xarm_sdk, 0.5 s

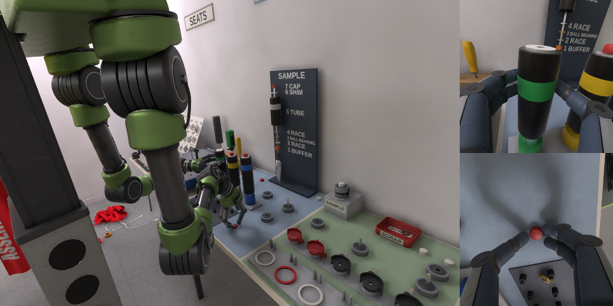R 409 -17 22, 0 -1 -100, -96 29 0, 19, tips 0 -18 146, 12 17 146, -12 17 147. L 597 250 174, 93 -38 -1, -38 -93 -1, 41, tips 0 30 145, 12 -29 146, -12 -29 146. Base. Camera -128 -654 624, 62 71 -34, 72 -69 -12
right.set_servo_cartesian([409.2, -16.8, 22.2, -179.9, -0.4, -107.0])
right.set_gripper_position(125)
right.move_thumb(0.0, -18.5, 145.8)
right.move_index(11.5, 17.0, 146.2)
right.move_middle(-11.5, 17.3, 146.6)
left.set_servo_cartesian([597.2, 250.0, 173.9, -137.2, -89.5, -65.1])
left.set_gripper_position(278)
left.move_thumb(0.0, 29.7, 144.7)
left.move_index(11.5, -28.6, 145.6)
left.move_middle(-11.5, -28.7, 145.7)
base.move(0.0, 0.0, 0.0)

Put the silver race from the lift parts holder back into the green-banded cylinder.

right.set_servo_cartesian([409.0, -16.9, 22.4, -179.9, -0.3, -107.0])
right.set_gripper_position(124)
right.move_thumb(0.0, -18.0, 145.3)
right.move_middle(-11.5, 16.5, 146.5)
left.set_servo_cartesian([596.7, 250.6, 150.5, -151.6, -89.3, -50.7])
left.set_gripper_position(180)
left.move_thumb(0.0, -9.2, 126.8)
left.move_index(11.5, 3.5, 133.5)
left.move_middle(-11.5, 3.5, 133.6)
base.move(0.1, -0.1, 0.0)
